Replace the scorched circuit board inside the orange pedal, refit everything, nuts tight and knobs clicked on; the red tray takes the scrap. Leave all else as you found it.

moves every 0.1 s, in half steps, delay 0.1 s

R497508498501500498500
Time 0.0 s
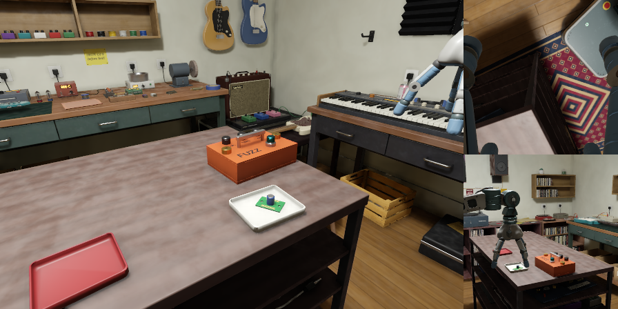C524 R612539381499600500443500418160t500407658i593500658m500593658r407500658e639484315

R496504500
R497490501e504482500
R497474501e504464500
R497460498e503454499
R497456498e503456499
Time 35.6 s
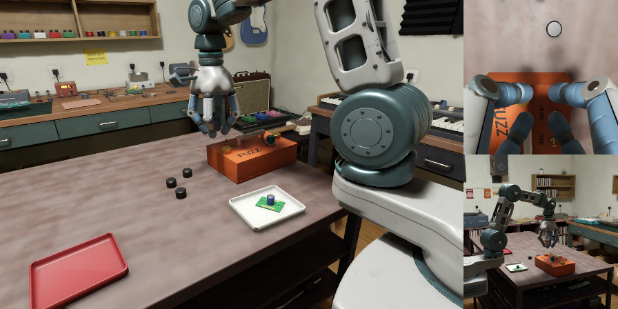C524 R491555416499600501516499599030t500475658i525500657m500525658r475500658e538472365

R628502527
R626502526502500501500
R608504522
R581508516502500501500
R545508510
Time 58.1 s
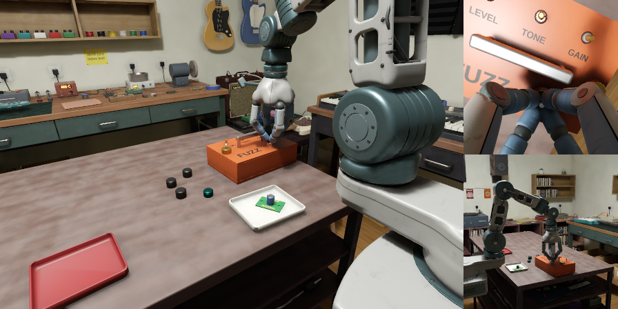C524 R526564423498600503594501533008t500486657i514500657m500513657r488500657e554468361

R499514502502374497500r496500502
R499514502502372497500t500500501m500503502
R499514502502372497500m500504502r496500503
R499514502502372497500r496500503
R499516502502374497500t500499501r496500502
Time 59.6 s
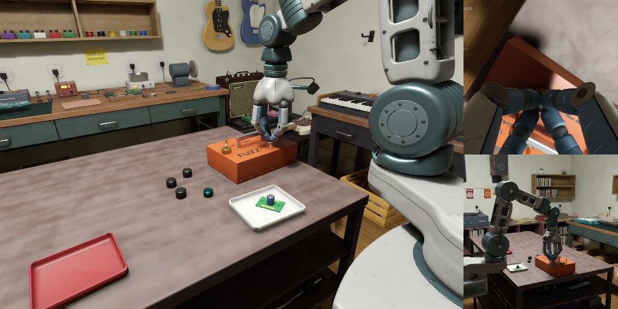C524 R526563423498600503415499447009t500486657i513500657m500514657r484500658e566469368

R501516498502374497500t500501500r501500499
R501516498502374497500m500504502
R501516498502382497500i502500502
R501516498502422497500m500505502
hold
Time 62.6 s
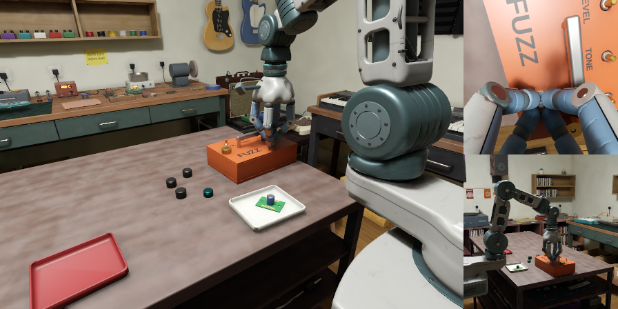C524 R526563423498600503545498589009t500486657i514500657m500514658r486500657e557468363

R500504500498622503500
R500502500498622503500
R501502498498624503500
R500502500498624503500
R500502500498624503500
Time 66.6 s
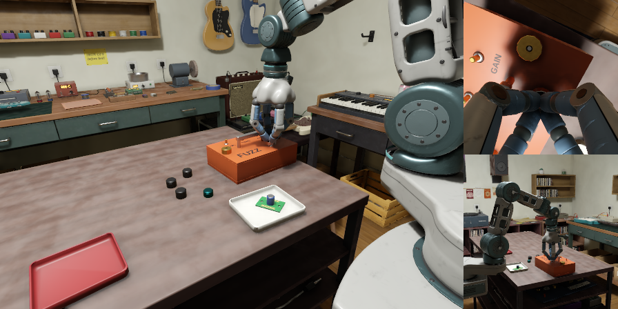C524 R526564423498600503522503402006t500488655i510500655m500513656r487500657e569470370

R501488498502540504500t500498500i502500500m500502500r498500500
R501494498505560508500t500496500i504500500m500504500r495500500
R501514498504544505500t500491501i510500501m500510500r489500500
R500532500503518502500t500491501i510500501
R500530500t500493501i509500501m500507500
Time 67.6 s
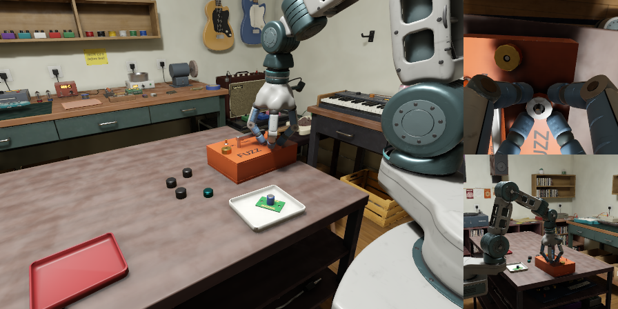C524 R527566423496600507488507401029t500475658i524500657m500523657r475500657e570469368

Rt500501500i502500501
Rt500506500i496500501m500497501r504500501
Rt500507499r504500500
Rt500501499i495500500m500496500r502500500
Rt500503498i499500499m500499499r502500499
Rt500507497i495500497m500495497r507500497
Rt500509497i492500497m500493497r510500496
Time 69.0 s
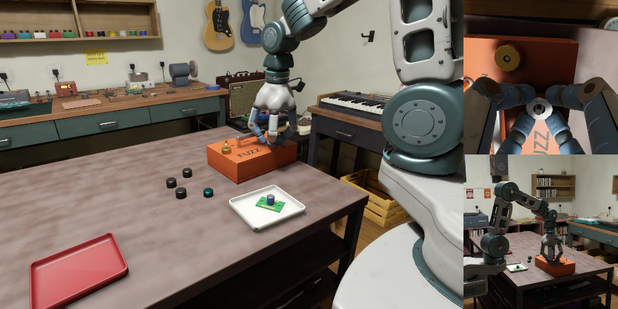C524 R527567423496600507487507401023t500478658i520500657m500521657r478500658e570469368

R500500500500480500500
R500498500500484500500
R498498499501490498500
hold
R498498499
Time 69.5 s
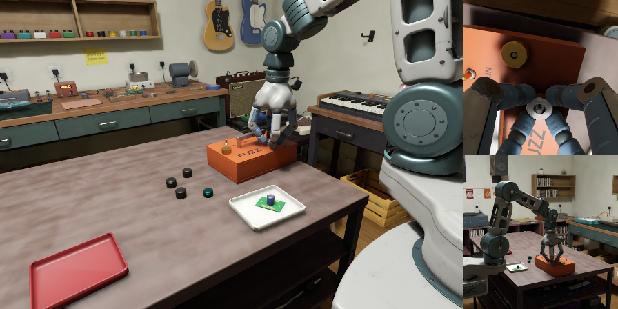C524 R527566423495600507500507400023t500478658i520500657m500521657r478500658e570469368

R500496500
R500494500
hold
hold
hold
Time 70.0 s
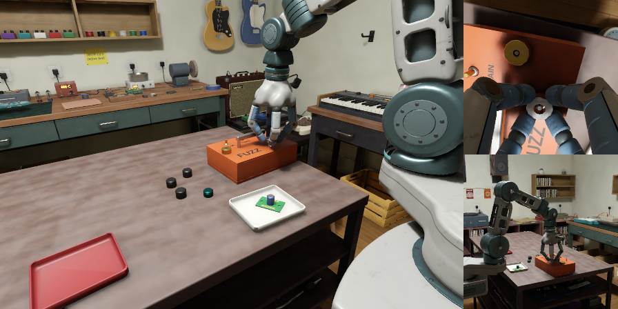C524 R526565423496600507500507400023t500478658i521500657m500521657r478500658e570469368

R498478496499504502500
R490454489499516502500
R469452470497546501500
R446468450494576499500
R432486439494592499500
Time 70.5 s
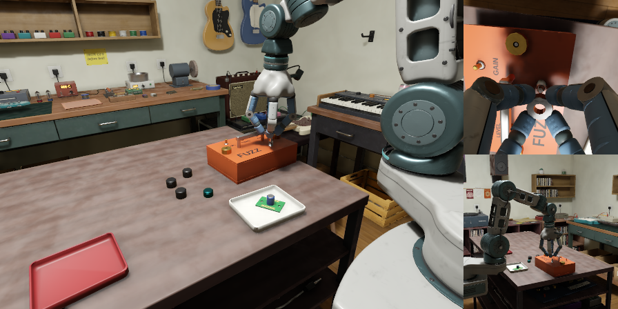C524 R524557420495600507485506401023t500478658i521500657m500521657r478500658e571468365

R429496435495598497500
R432502434497600498500
R429502435497600498500
R429502435498598496500
R429502435499598497500
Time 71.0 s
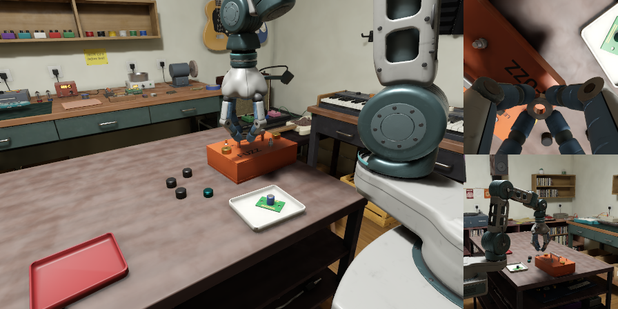C524 R506555403501600504415503448023t500478658i521500657m500521657r478500658e559467359

R431504436502600497500
R434508438502600497500
R442530445502596497500e444506488
R454552456504590498500e447508494
R475558476503568499500
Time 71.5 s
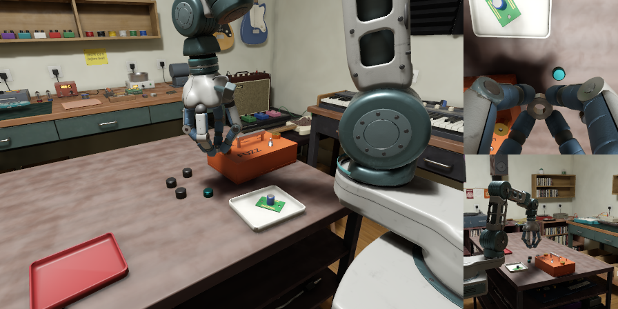C524 R490556388507600501403506525023t500478658i521500657m500521657r478500658e543468354

R492550490502542501500
R501530498502520501500
R500512500
hold
hold
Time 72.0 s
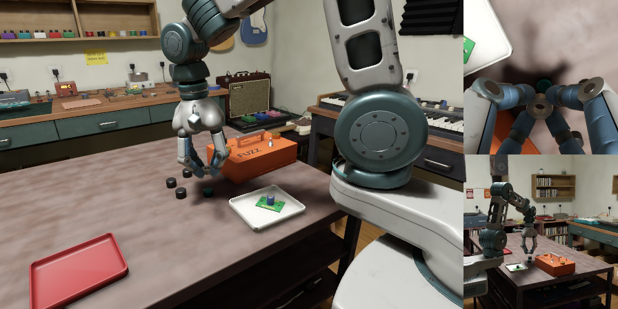C524 R485567383508600501423506564023t500478658i521500657m500521657r478500658e537470354

hold
R500526500
R500548500
R499556502
R499548502
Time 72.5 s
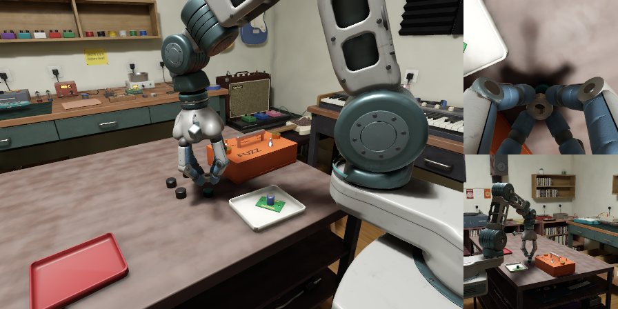C524 R485572383508600500423506564023t500478658i521500657m500521657r478500658e535471355

R500534500
R500520500
hold
hold
Rt500505498i495500498m499494498r507500497
Rt500502499i498500499m500498499r502500499
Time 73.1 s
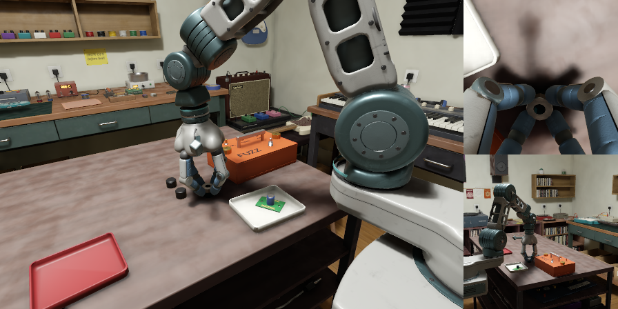C524 R485579384508600501423506564023t500478658i521500657m500521657r478500658e531472357

Rt500499500i501500500m500501500r499500500
Rt500497500i503500500m500503500r497500500
Rt500497500i503500500m500503500r497500500
hold
Ri502500500r499500500
Rm500501500
Rm500501500
hold
R500494500500504500500
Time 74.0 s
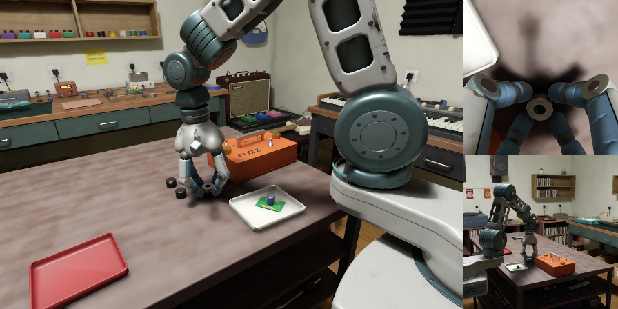C524 R485579384508600501423506564031t500474658i525500657m500525657r474500658e531472357

R502468501502518501500
R503440502502538501500
R513416513504566500500
R523406528507590500500
R539422544506606501500
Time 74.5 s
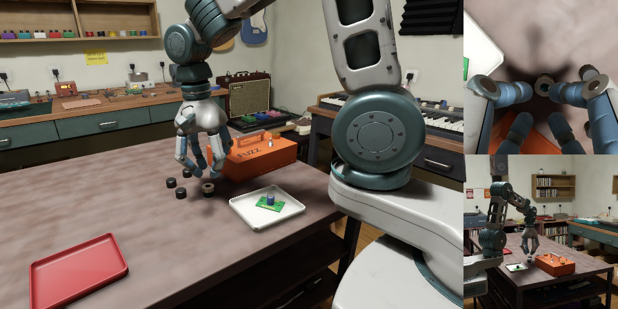C524 R486565385507600500450503587032t500474658i525500657m500525657r474500658e537470354

R550448557506610501500
R559476570506612501500
R563492574508610502500
R567500575506610501500
R569500576505610503500
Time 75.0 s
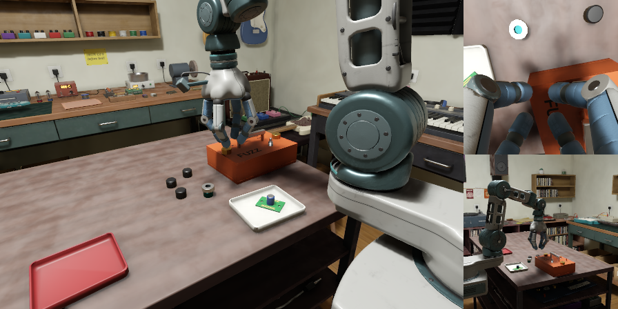C524 R500555402505600500546498589032t500474658i525500657m500525657r474500658e545468353

R568502577505610503500
R568502577505610503500
R566502576503612502500
R566502576503612502500
R566504576503610502500
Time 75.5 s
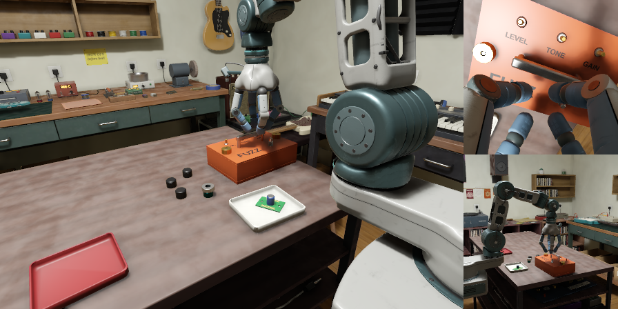C524 R518555422502600499600498508032t500474658i525500657m500525657r474500658e547469359

R566504574503606502500
R555506560502588501500
R541508545502566501500
R521508524502536501500
R507504509
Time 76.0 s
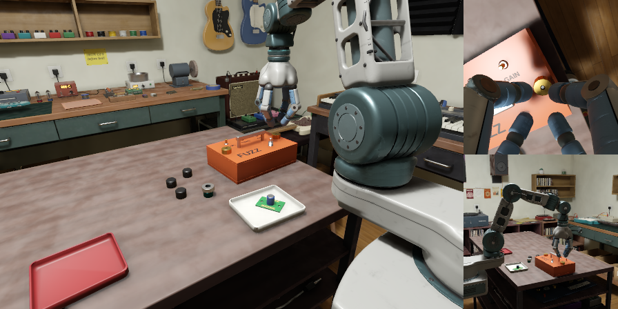C524 R532556437500600500577500436032t500474658i525500657m500525657r474500658e550471370

hold
hold
hold
R498508499500506500500t500512500i489500501m500489501r512500500
R498514499500514500500t500504498i497500499m500497499r505500498
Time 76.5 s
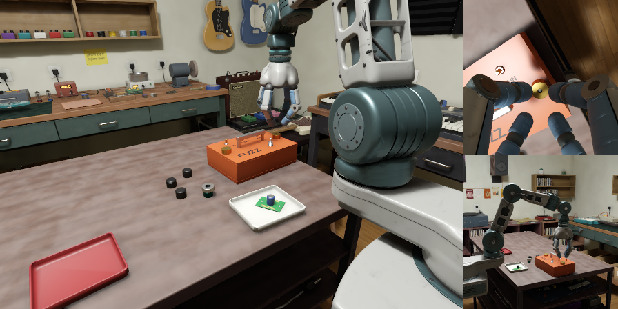C524 R532556438500600500575500434031t500475658i525500657m500525657r474500658e550472371

R500520500500518500500t500505499i497500500m500497500r504500499
R500522500500522500500i499500499m500499499r501500499
R500524500500522500500t500505499i494500498m500494498r505500498
R500522500500522500500t500503500i496500500m500496500r503500500
R500518500500516500500t500503501i497500501m500497501r502500501
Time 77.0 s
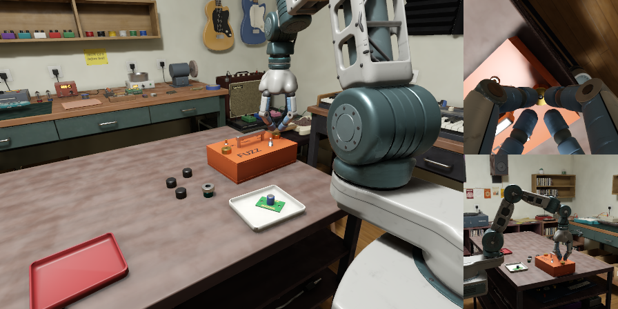C524 R532561438500600500562500422014t500484657i517500656m500517656r483500656e549472372

R500512500500512500500i498500501m500498501r501500502
R500508500t500499500i501500500m500501500r499500501
Rt500503498i495500498m500495498r504500498
Rt500501500i501500500m500501500r501500500
Rt500503499i496500498m500496498r504500498
Ri497500499m500497499r503500499
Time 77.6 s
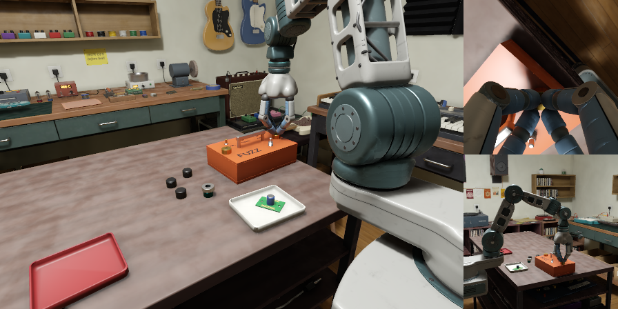C524 R532563438500600500556500417009t500486657i514500656m500514656r485500657e548473372

R500506500i497500499m500497499
R500516500
R498520499500474500500
R501516498500426500500
R501516498498390499500
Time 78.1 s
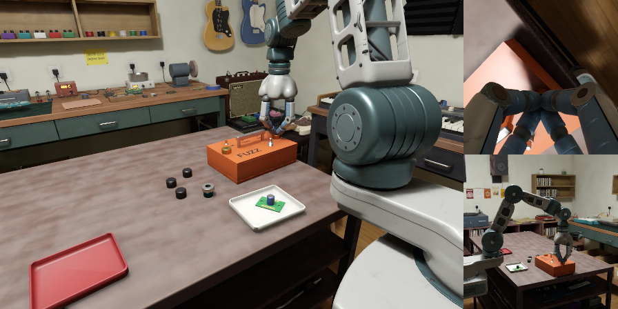C524 R532564438500600501567501425005t500488656i512500656m500512656r487500656e548473373

R501516498498376499500e519498511
R501516498498374499500
R501516498498374499500
R500516500498374499500
R500516500498374499500
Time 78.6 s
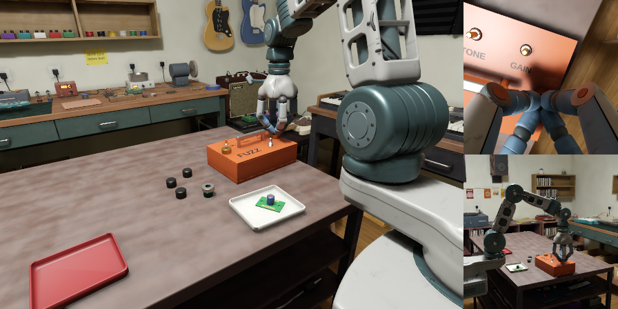C524 R532564438500600501599500514005t500488656i512500656m500512656r487500656e552472374

R500516500498374499500
R500516500498376499500
R500516500498376499500
R500516500498374499500
R500516500498374499500
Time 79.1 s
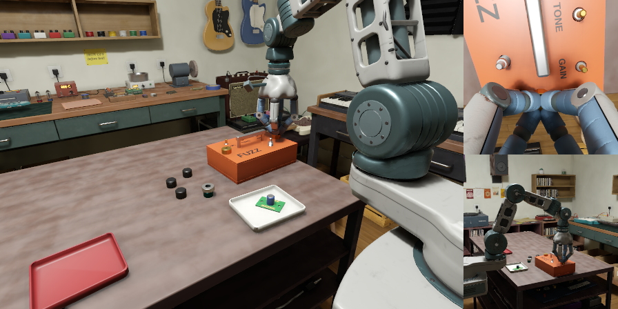C524 R532564438500600501520499598005t500488656i512500656m500512656r487500656e556472376

R500516500499374502500
R500516500499374502500
R500516500500374500500
R500516500498374499500
R500516500498374499500
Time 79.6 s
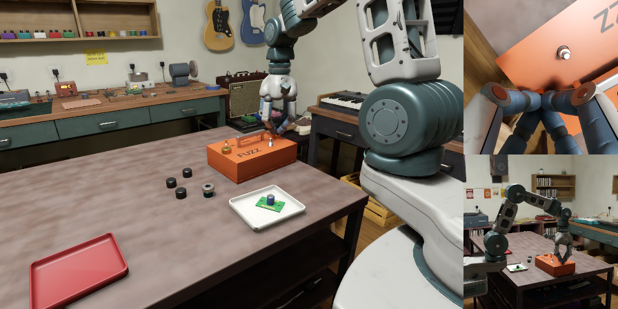C524 R532564438500600501420499560005t500488656i512500656m500512656r487500656e561472377

R500516500500374500500
R500516500500374500500
R500516500498374499500
R500516500498374499500
R498516499500374500500
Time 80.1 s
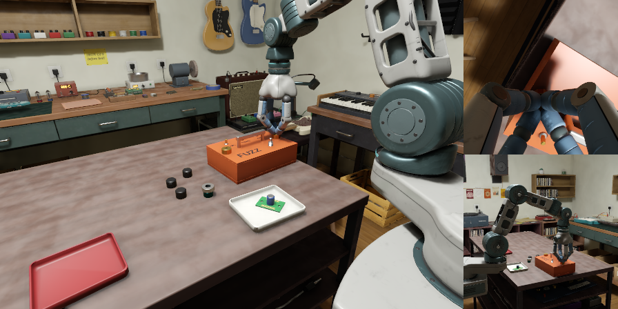C524 R532564438500600500411500454005t500488656i512500656m500512656r487500656e564473379

R498514499500374500500
R498514499498374499500
R500514500498374499500
R501516498500402500500
R501516498499450502500
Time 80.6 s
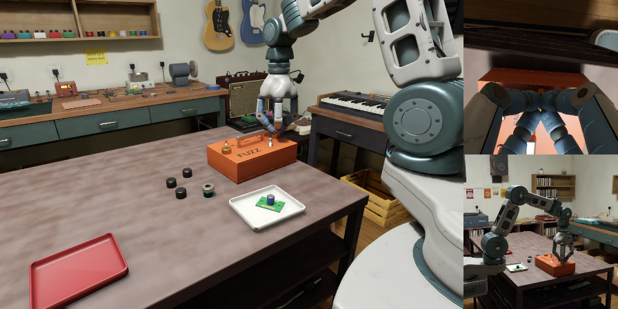C524 R532564438500600500491500400005t500488656i512500656m500512656r487500656e567474380

R501516498498484499500
hold
hold
R501506498497526501500
R499498497497558501500
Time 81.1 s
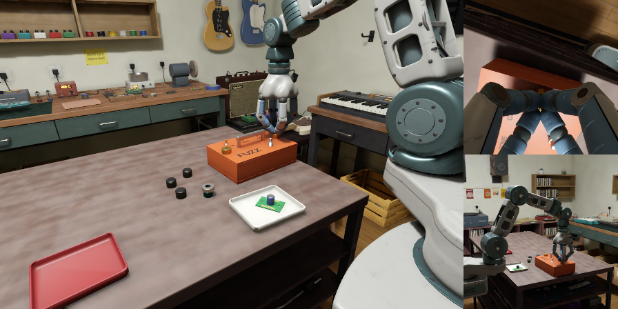C524 R532564438500600501514501401005t500488656i512500656m500512656r487500656e568474380

R500498500498590499500
R500498500500610500500
R500502500500620500500
R500502500500602500500
R500502500500554500500
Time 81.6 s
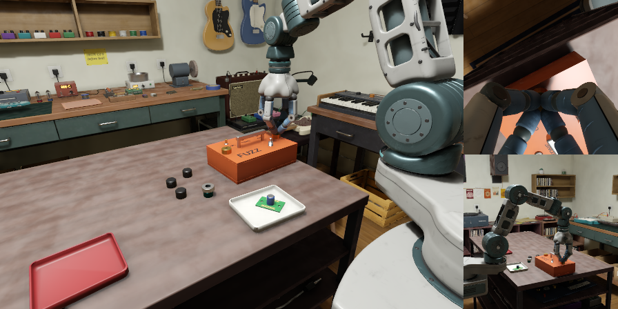C524 R532563438499600500431500428006t500488656i512500656m500512656r487500656e566473379

hold
hold
R500502500500510500500
R500502500498526499500
R500502500498564499500
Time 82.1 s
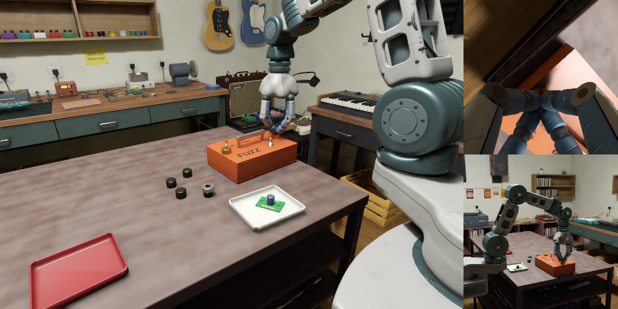C524 R532563438499600500418500443006t500488656i512500656m500512656r487500656e565472379

R498502499501600498500
R498502499501620498500
R500502500500624500500
R501504503500624500500
R500502500500624500500
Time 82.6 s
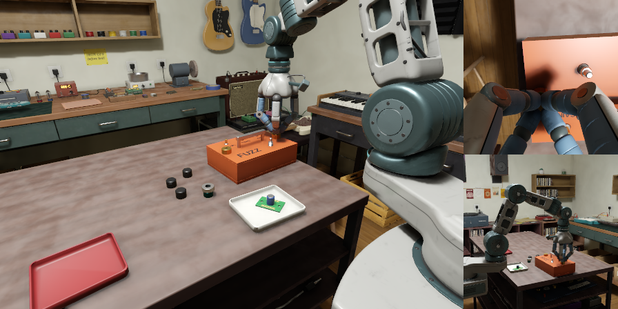C524 R532563438500600500405500532006t500488656i512500656m500512656r487500656e562472377

R498502499500624500500
R500502500500624500500
R500502500500624500500
R500502500500622500500
R500502500500622500500
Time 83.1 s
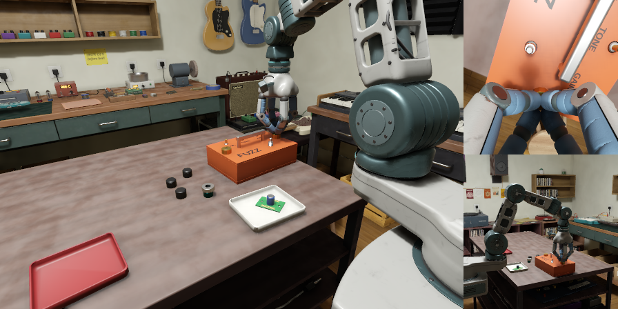C524 R532563438500600500488500599006t500488656i512500656m500512656r487500656e558472376

R500502500500624500500
R500502500500624500500
R500502500500624500500
R500502500500624500500
R500502500500624500500
